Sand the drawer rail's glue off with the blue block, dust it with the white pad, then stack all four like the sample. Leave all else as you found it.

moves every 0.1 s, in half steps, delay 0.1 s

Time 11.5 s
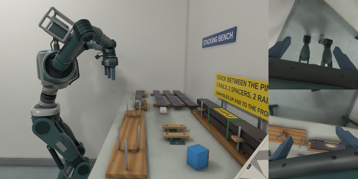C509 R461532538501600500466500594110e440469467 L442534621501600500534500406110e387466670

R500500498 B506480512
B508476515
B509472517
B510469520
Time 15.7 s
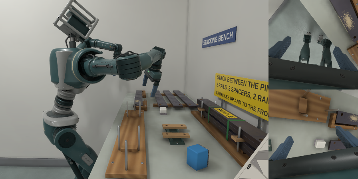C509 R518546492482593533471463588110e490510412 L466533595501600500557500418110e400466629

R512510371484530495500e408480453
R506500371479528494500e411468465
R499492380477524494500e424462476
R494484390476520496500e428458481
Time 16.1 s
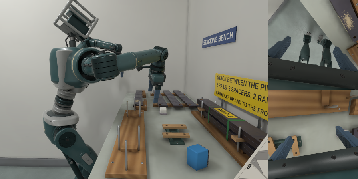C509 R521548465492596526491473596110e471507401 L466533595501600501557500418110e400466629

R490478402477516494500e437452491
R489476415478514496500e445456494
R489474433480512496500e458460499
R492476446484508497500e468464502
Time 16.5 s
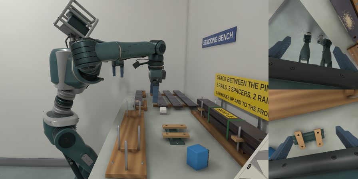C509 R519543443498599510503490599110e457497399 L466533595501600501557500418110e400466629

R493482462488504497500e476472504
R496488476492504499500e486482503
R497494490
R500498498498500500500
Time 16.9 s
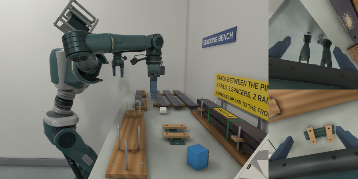C509 R517539435500600501507499600110e451491399 L466534595501600501557500418110e400466629

hold
hold
R504504494500510500462 L492510521494504498476
R507508485500520500500 L481520544490508499500
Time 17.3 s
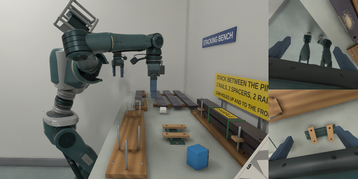C509 R517539434500600500507500600110e451491399 L466533595501600501557500418110e400466629

R511510481500530500500 L471530566484512499500
R514512477500536500500 L466536577480516498500
R518514473500538500500 L464540583480516498500e433558539
R518514473500540500500 L464540585480516498500e438554529
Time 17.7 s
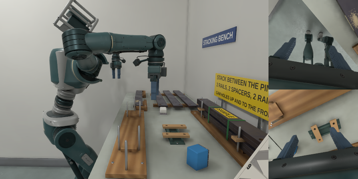C509 R519541430500600500527500596078e451490399 L461539607501599489550490414086e389476637

R516514475500540500500 L464538583480518498500
R516514475500538502500 L464538583480516498500e454564522
R516512473500538500500 L469532571484514497500
R516514473500538500500 L476524554488510499500
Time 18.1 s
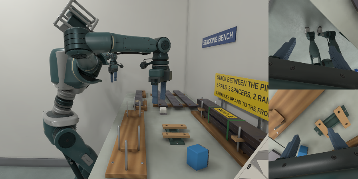C509 R523544425500600500553500584072e452489400 L453547625501596474538475411086e378489643

R516514473498538500500 L488512527494506498500
R518514473500538500500
R516514473500538500500e508506499
R516514475500538500500 L500498500
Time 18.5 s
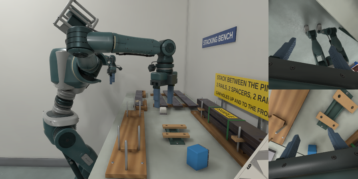C509 R526547419500600500575500566072e454488400 L450551633501595468534469411086e375493644

R516514475500538500500
R516514473500538500500
R516514473500538500500
R516512475498538500500
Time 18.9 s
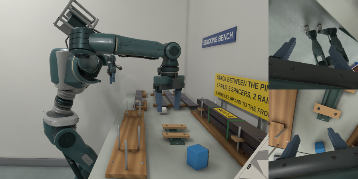C509 R529550413500600501591499542072e456489400 L450550633501595468534470411086e375493644

R516512475498538500500
R516514473500538500500
R516514473500540500500
R516514473500538500500
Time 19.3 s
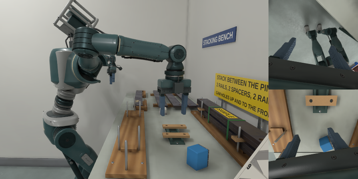C509 R533552408500600500599500514072e459489401 L450550633501595468534470411086e375493644

R516514473500538500500
R516514473500538500500
R516512473500538500500
R516514475500538500500e516512501
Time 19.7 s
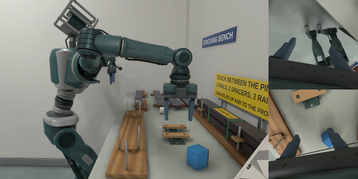C509 R536555402500600500599500486072e462490401 L450550633501595468534470411086e375493644

R516514475500538500500e518514501
R516514473500538500500
R516514473498540500500
R516512473498538500500
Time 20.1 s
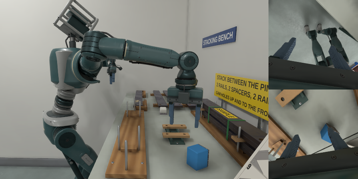C509 R540558396501600501591500458072e466492402 L450550633501595468534470411086e375493644

R516512473500538500500
R516514473500538500500
R516514475500538500500
R516514473500538500500
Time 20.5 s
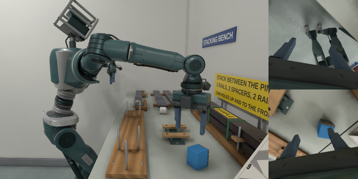C509 R543561390501600500575500434072e470494403 L450550633501595468534470411086e375493644

R516514473500538500500
R516512475498538500500
R514510479498532500500
R511508483500524500500
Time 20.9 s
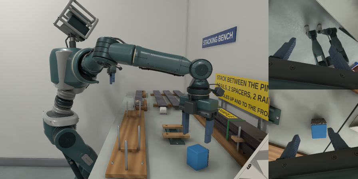C509 R546564385501600500553500415072e475496404 L450550633501595468534470411086e375493644

R507506489500514500500
hold
R500500500
hold
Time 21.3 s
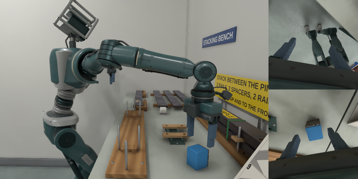C509 R548565382500600500543500410072e478498405 L450550633501595468534470411086e375493644

R498502500
R494524496
R489548493500500500487
R492566495
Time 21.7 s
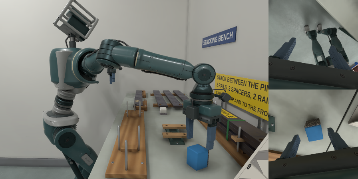C509 R547568382500600500543500410072e477498405 L450550633501595468534470411086e375493644

R496568498
R500558498
R500544500
R500522500
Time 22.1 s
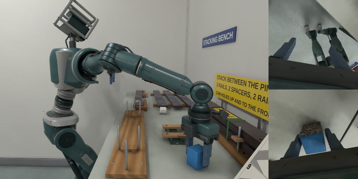C509 R546582381500600500543500410059e480501406 L450550633501595468534470411086e375493644

R500506500
hold
R500500500500500500480
hold
hold
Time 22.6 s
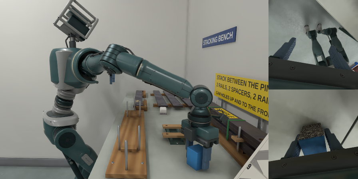C509 R546584381500600500543500410053e481502406 L450550633501595468534470411086e375493644

hold
hold
hold
hold
R500500500500500500490
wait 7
R498474504
R495448514500502500500e475480490
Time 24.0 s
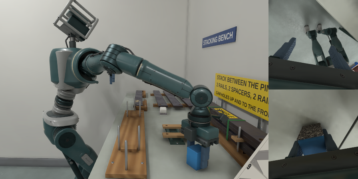C509 R546584381501600500543500410044e481502406 L450550633501595468534470411086e375493644

R483438543500504500500e459466485
R474448574500506500500e451458486
R467460593500508502500e453460490
R464470601502508502500
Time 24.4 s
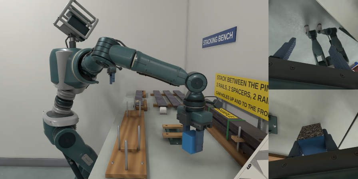C509 R543572390501600499541499409044e473495403 L450550633501595468534470411086e375493644

R464476603502508502500
R464478605502508502500
R464478605502508502500
R464476603502508502500e486486501
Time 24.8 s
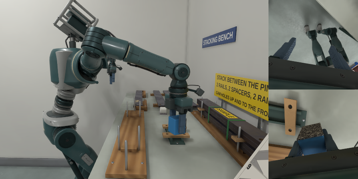C509 R536567412501600499536499407044e466488403 L450550633501595468534470411086e375493644

R464476603500508500500e492492501
R466476603500508500500
R466476603502508502500
R464478603502508502500
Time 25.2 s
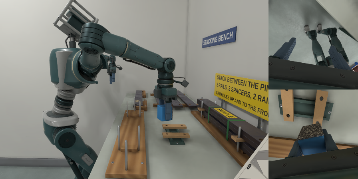C509 R529561434501600499530498405044e464485403 L450550633501595468534470411086e375493644

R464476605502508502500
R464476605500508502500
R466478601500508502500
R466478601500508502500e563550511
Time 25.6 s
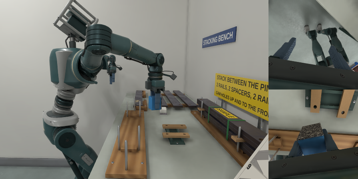C509 R521556456501600499524499403044e469487404 L450550633501595468534470411086e375493644

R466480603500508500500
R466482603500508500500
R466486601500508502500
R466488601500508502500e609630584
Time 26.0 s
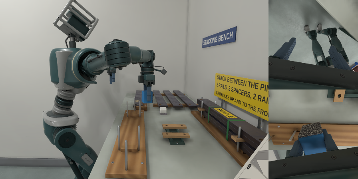C509 R514552478501600499519499402044e486501409 L450550633501595468534470411086e375493644

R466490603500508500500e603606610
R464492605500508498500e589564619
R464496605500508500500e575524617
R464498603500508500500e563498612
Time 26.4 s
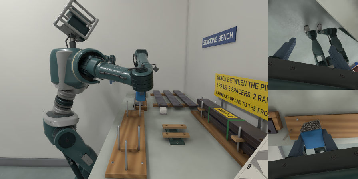C509 R507550500501600500512499401044e507523431 L450550633501595468534470411086e375493644

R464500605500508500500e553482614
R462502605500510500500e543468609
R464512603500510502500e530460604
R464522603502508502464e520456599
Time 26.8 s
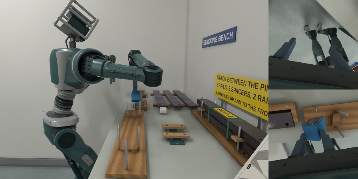C509 R499550522501600498506498400036e519519456 L450550633501595468534470411086e375493644

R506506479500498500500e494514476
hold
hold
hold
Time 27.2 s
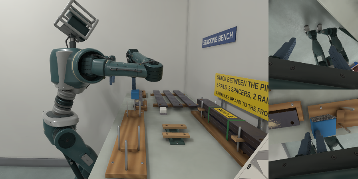C509 R498548526503600496504496400014e520517460 L450552634501595468534469411086e375493644

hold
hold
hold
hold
